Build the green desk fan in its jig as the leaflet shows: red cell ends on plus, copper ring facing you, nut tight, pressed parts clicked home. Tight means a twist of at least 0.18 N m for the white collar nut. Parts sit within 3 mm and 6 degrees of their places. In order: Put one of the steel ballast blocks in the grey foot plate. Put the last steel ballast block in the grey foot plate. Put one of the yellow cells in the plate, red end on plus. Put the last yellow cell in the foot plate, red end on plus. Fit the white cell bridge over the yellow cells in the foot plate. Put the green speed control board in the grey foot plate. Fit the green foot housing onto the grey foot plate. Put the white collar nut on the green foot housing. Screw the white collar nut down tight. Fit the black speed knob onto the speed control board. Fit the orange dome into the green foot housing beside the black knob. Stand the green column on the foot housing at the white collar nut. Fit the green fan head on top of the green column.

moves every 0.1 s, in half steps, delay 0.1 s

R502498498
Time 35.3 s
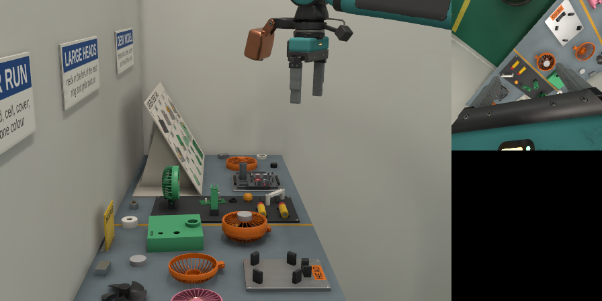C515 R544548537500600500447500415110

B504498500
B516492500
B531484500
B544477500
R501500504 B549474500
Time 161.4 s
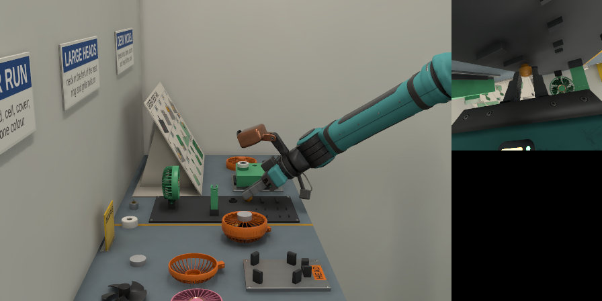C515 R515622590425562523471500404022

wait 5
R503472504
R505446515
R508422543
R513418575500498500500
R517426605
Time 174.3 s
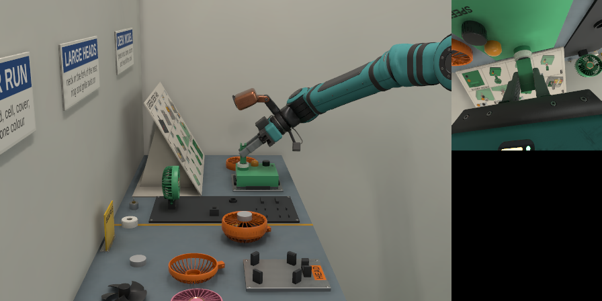C515 R513605633422562500500500400026

R500522498
R498526498
R498528498
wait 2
R500512498500500498500
R500502498500500500500
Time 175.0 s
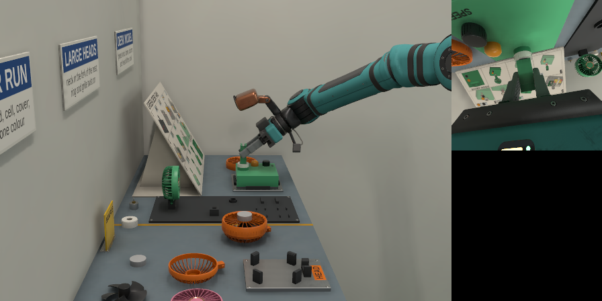C515 R513605633421562500500500400026

R502498498
R502496498500500500510
R502496498500500500509
hold
hold
R501488496
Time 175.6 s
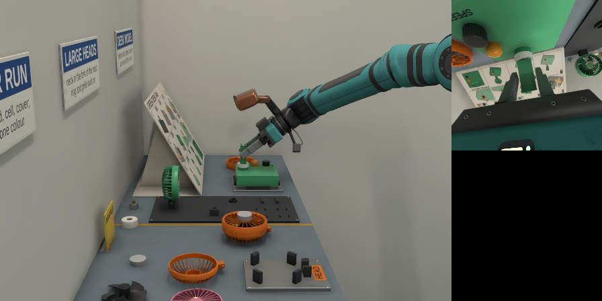C515 R513605633421562500500500400035

R500462498
R499428496
R491400485
R482392469500500500506
R461420440502500498500
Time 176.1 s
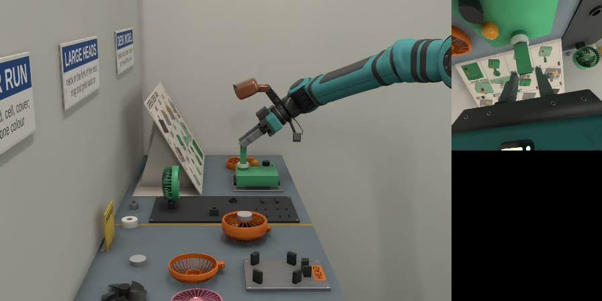C515 R513595632421562500500500400035

R442456411501500496528
R426494389501498494500
R420512380501498492535
R420522378499498492500
R420526378499498492514
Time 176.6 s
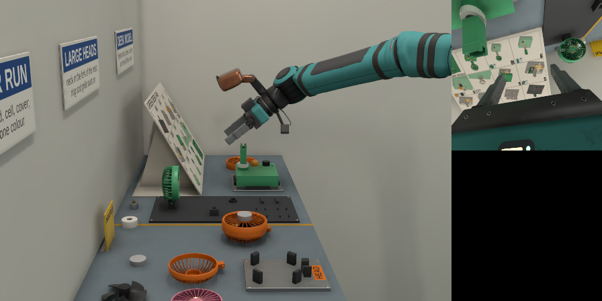C515 R499590612424565500501500400097

R421530378499498492500
R421530378501498492500
R422532380501498492500
R425532383501498492500
R431528394
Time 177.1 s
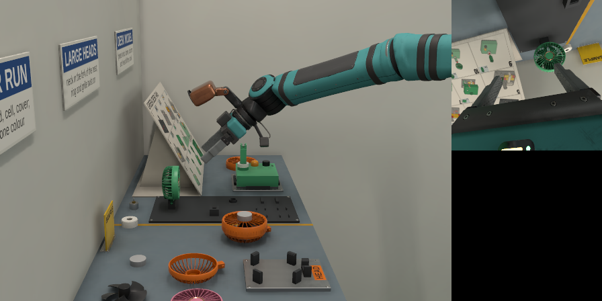C515 R483596589428569499502500400104

R441522409
R461514438500500498500
hold
hold
hold
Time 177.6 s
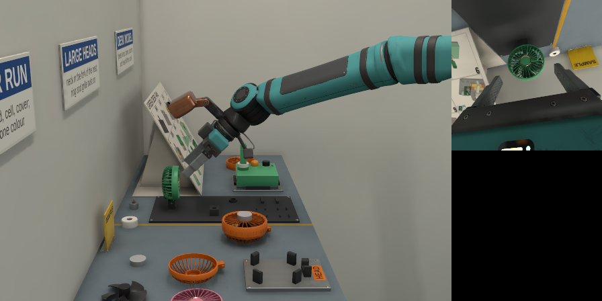C515 R476600577429571499502500400104

hold
R492508499499500508500
R484518499499500516500
R476526500500500524500
R474530501499500527500
R472528501500500522500
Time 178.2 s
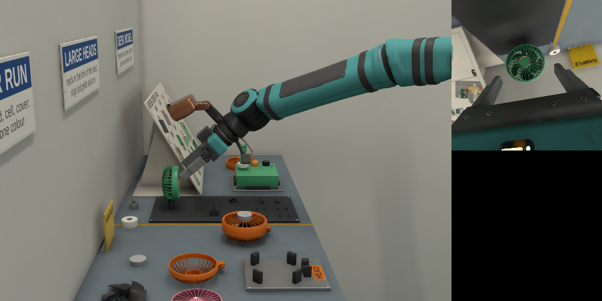C515 R473602577425566498502500400104

R467528500499500516500
R467524500
R471520499501500506500
R482512499
hold
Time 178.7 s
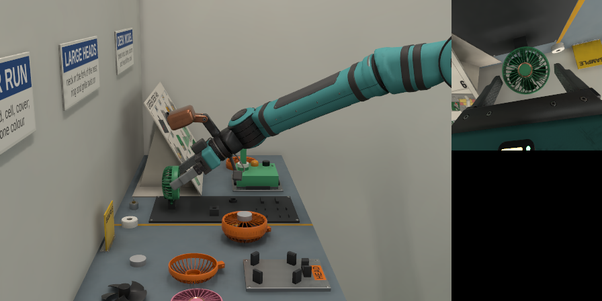C515 R467608577418558498502499400104

hold
R500498498500500500460
R500498498500500500460
R500498498500500500460
R502498498500500500490
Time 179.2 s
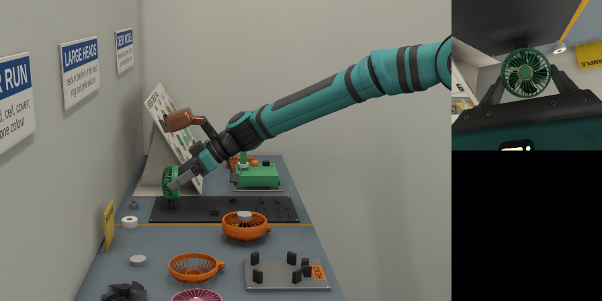C515 R466608577418557498502500400085

R502498498500500500490
R502498498500500500490
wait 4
R502470500
R507444505
R527418528
R550414554
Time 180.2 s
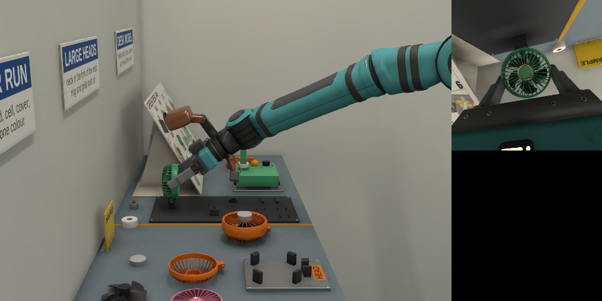C515 R466606577418557498502500400085

R573420579
R583430593500502500500
R588436598
R589440600
R591446600500502500500
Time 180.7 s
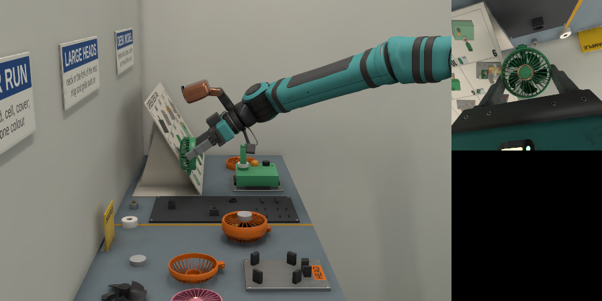C515 R480590593418557499501500400085

R591450600
R591454602500502500500
R591456602
R593458603500502500500
R593464601
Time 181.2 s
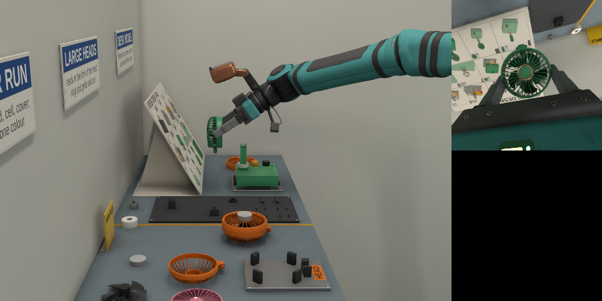C515 R495582611418557499501500400085

R588472596502504500500
R580484587
R560504564502502500500
R540520544
R520522521
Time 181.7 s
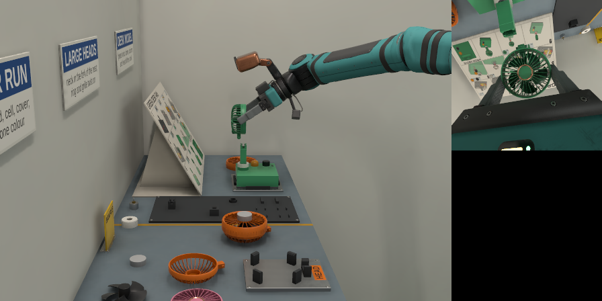C515 R512577630418557501499500400085

hold
hold
hold
hold
R499500496
R499504496
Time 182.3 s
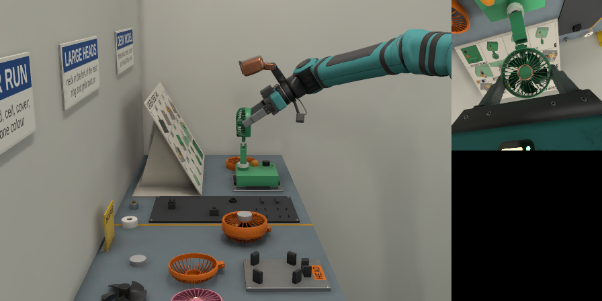C515 R514580633418557501499500400085

R501506494
R501508496
R501510496
R501510496
R500510498
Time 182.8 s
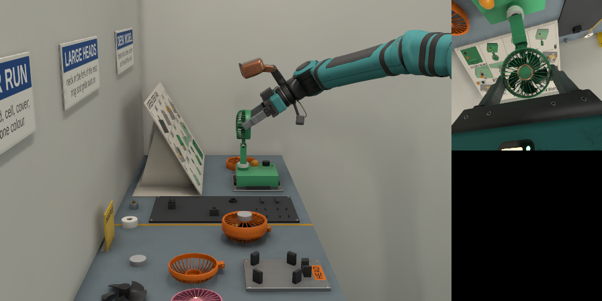C515 R514583633418557501499500400085

hold
R502496498
R500496498
hold
hold
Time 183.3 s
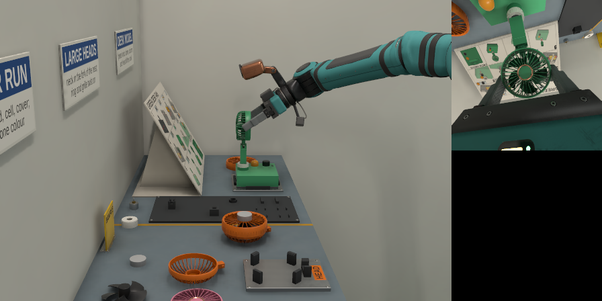C515 R514583633418557501499500400085

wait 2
R502498498500500500500
R502504498
R500508498
R499514496
R500518498
R500522498
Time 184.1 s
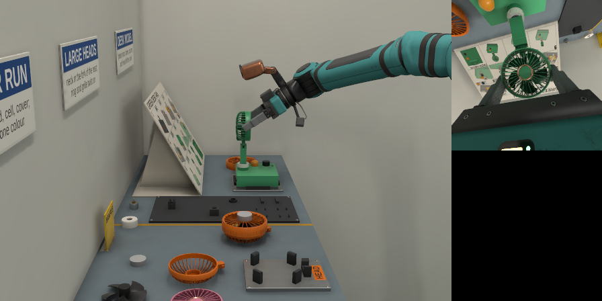C515 R514583633418557501499500400085

R500524498
R498528498
R498532498
R496532499
hold
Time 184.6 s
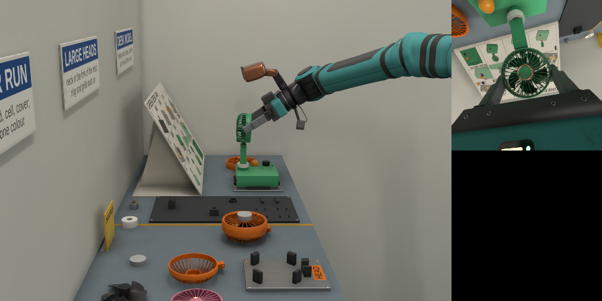C515 R515585633417555501499501400085

hold
R500512498499500496500
R502502498500500500500
R502498498
R502496498500500500510
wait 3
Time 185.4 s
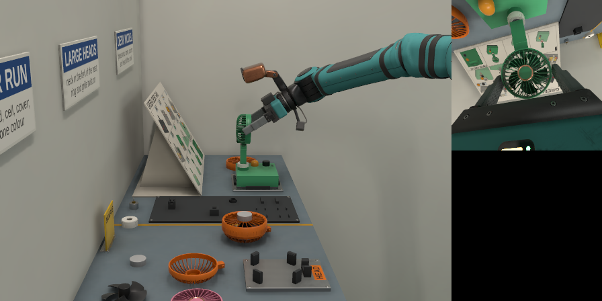C515 R515585633417555501499500400095

R503494495500500500515
R513488496
R528480497
R552464497
R572448495
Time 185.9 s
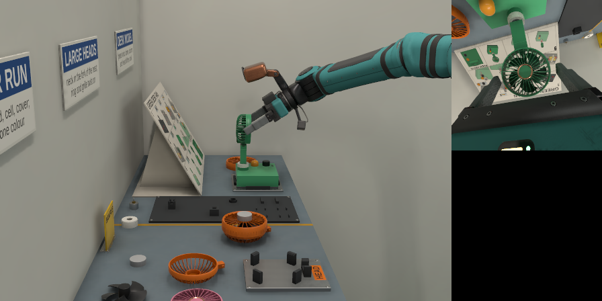C515 R516584633417555501499500400110

R595434495
R606426493
R609426495
R599432495
R568452496
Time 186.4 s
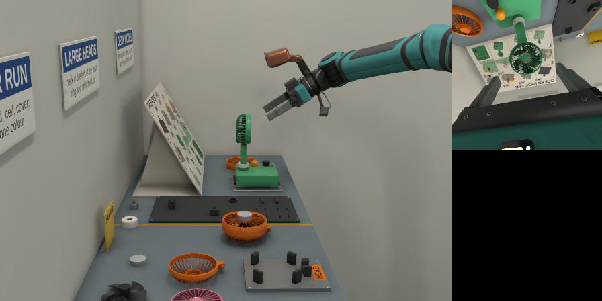C515 R533573632416555501499500400110

hold
hold
hold
hold
hold
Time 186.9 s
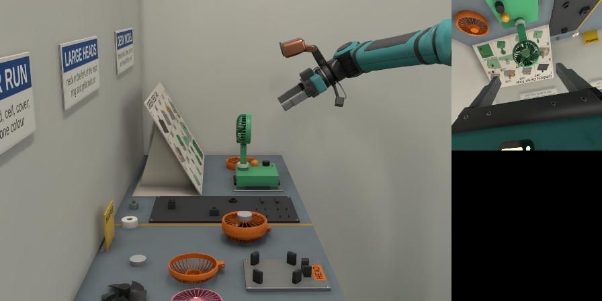C515 R542567632417555501499500400110

hold
R501496496
hold
hold
hold
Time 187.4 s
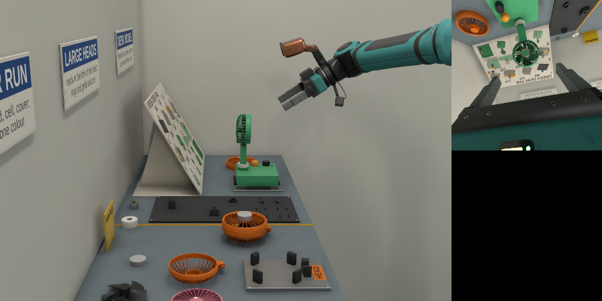C515 R542567632417555501499500400110

done
